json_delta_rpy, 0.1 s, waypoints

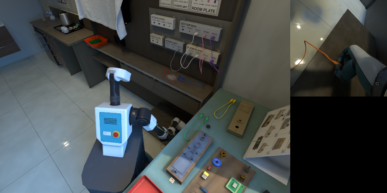R 472 -398 186, -8 -12 -99, 60 79 -14, 1, tips 18 34 107, 19 55 108, 6 45 62, -10 43 56, -22 41 51. Base. Camera -501 -353 1643, 71 16 -68, 15 -99 -7

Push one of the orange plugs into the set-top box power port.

{"arm": {"position": {"x": 6.8, "y": -0.8, "z": -10.8}, "rotation": {"roll": -1.2, "pitch": 1.3, "yaw": 4.7}, "grip": 0.00, "thumb": {"thumb_x": 0.4, "thumb_y": 3.8, "thumb_z": -2.0}, "index": {"index_x": 0.7, "index_y": -4.9, "index_z": -2.7}, "middle": {"middle_x": 0.0, "middle_y": -0.8, "middle_z": 0.5}, "ring": {"ring_x": -0.1, "ring_y": 0.2, "ring_z": -0.1}, "little": {"little_x": 0.3, "little_y": 0.0, "little_z": -0.1}}}
